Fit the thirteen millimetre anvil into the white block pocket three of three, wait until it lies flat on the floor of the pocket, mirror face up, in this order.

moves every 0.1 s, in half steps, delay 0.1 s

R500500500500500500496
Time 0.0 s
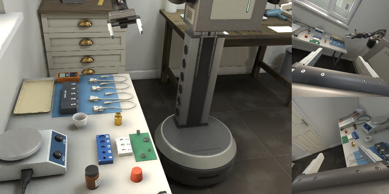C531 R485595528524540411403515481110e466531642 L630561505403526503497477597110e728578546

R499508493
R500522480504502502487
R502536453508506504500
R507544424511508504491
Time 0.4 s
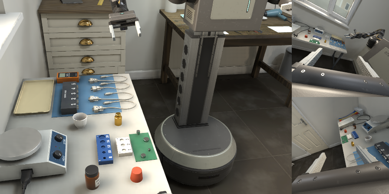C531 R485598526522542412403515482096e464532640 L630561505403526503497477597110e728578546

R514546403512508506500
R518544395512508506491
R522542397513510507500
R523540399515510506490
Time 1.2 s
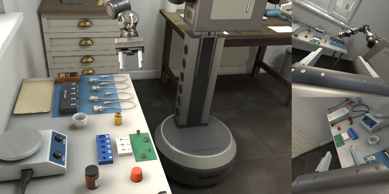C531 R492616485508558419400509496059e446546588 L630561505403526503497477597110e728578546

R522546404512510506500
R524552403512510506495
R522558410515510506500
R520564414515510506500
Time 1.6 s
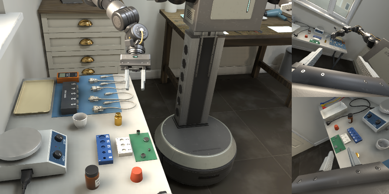C531 R496626465501565424400505503044e448561563 L630561504403526503497477597110e728578546

R518570425513508507500e545554407
R515574438511508507500
R510570457508506504500
R504562479504504502500
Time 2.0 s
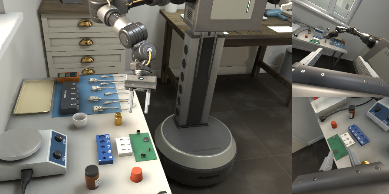C531 R500641450494572431400501509044e458573543 L630561504403526503497477597110e728578546

R501546492
R499528498
R500512500
R500506500
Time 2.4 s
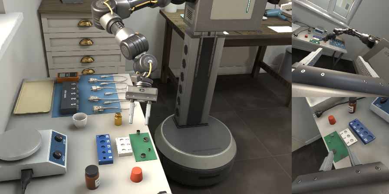C531 R500649449493572431401500510044e461578539 L630561504403526503497477597110e728578546

hold
hold
hold
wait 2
R500510503500500500488
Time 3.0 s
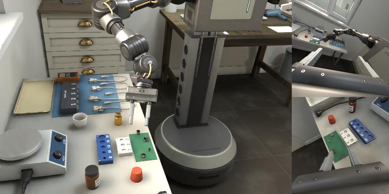C531 R500650448493572431401500510044e461578539 L630561504403526503497477597110e728578546

R500520503500500500477
R500524503
R500522500
R500520500
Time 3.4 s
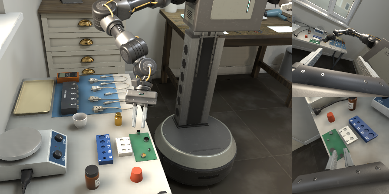C531 R500653449493572431401500511021e461580539 L630561504403526503497477597110e728578546

R501518502
R500512500
R500508500
hold
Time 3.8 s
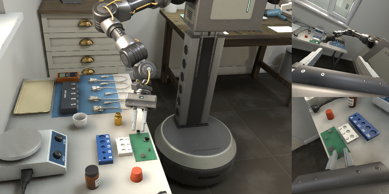C531 R500657449493572431401500511021e462581539 L630561504403526503497477597110e728578546

hold
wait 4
R503498500500500500489
hold
hold
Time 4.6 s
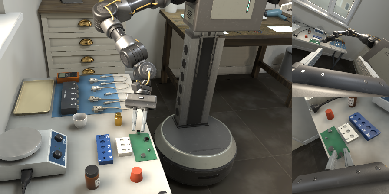C531 R500657449493572431401500510021e462582539 L630561504403526503497477597110e728578546

R500500500
hold
hold
hold
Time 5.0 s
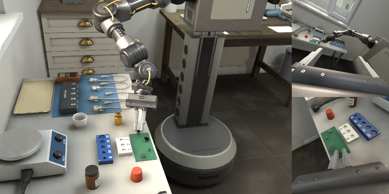C531 R500657449493572431401500510012e462582539 L630561504403526503497477597110e728578546

R498488497
R491474492500502500500
R472464476500504500500
R455466461500506500500
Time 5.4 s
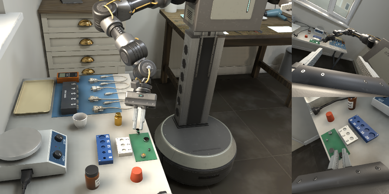C531 R499654448492572431401500511012e462581539 L630561504403526503497477597110e728578546

R445480452500506500500
R448496452500506500500
R459512463
R474518477
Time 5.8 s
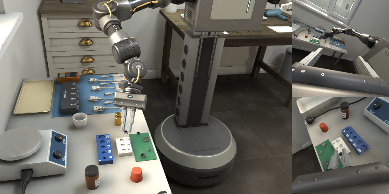C531 R489651438490572432401500515012e463579537 L630561504403526503497477597110e728578546

R487518490
R496512498
R500508503
R501506502
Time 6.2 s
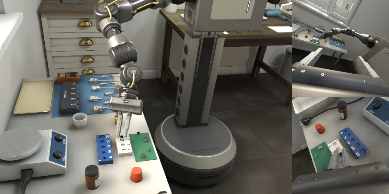C531 R486654436489572432401500516012e464581536 L630561504403526503497477597110e728578546

hold
hold
R500500500
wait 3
R500502500
R500504500
